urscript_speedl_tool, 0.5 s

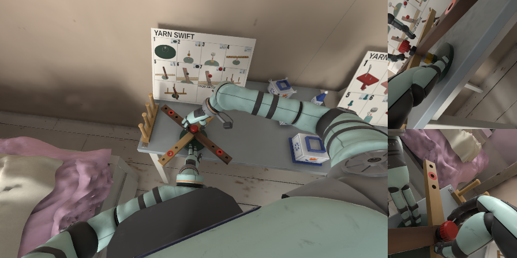R 24 578 331, 2 100 1, -100 2 -5, 39, tips 12 14 104, 17 65 105, 3 65 105. L 6 672 206, -14 99 5, -12 4 -99, 25, tips 47 -87 63, 23 -121 81, 4 -128 86. Base. Camera 672, 3 87 49, 100 -4 0

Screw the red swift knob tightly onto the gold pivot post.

speedl(in_tool([-0.004, -0.001, 0.000, -0.01, 0.00, -2.08]), a=5) # right
rq_move(132) # right
set_thumb([0.000, 0.000, 0.000]) # right
set_index([0.000, 0.000, 0.000]) # right
set_middle([0.000, 0.000, 0.000]) # right
speedl(in_tool([0.000, 0.000, 0.000, 0.00, 0.00, 0.00]), a=5) # left
rq_move(224) # left
set_thumb([0.000, 0.000, 0.000]) # left
set_index([0.000, 0.000, 0.000]) # left
set_middle([0.000, 0.000, 0.000]) # left
set_base([0.000, 0.000, 0.000])
